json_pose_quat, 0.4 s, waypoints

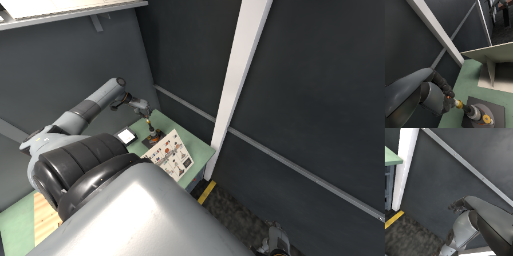R 287 -199 943, 0 1 -100, 100 0 0, 96, tips 17 -13 122, 29 106 123, 6 107 125, -18 107 121. L 342 616 1083, 3 -2 -100, -76 65 -4, 0, tips 18 -37 123, 24 -53 125, 6 -54 124, -14 -43 57. Base. Head 40 52. Camera 108 49 1654, 48 40 -78, 64 -77 0
{"right": {"position": [0.287, -0.199, 0.943], "rotation": [0.002, -0.708, -0.706, -0.004], "gripper": 0.096, "thumb": [0.017, -0.013, 0.122], "index": [0.029, 0.106, 0.123], "middle": [0.006, 0.107, 0.125], "ring": [-0.018, 0.107, 0.121]}, "left": {"position": [0.342, 0.616, 1.083], "rotation": [0.012, -0.421, 0.907, -0.014], "gripper": 0.000, "thumb": [0.018, -0.037, 0.123], "index": [0.024, -0.053, 0.125], "middle": [0.006, -0.054, 0.124], "ring": [-0.014, -0.043, 0.057]}, "base": [0.000, 0.000, 0.000], "head": [0.698, 0.900]}

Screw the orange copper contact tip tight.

{"right": {"rotation": [0.002, -0.708, -0.706, -0.005], "index": [0.029, 0.106, 0.124]}, "left": {"position": [0.342, 0.618, 1.084], "rotation": [0.002, -0.090, 0.996, -0.019], "thumb": [0.017, -0.044, 0.120], "index": [0.024, -0.051, 0.123], "middle": [0.006, -0.051, 0.123], "ring": [-0.013, -0.043, 0.057]}}
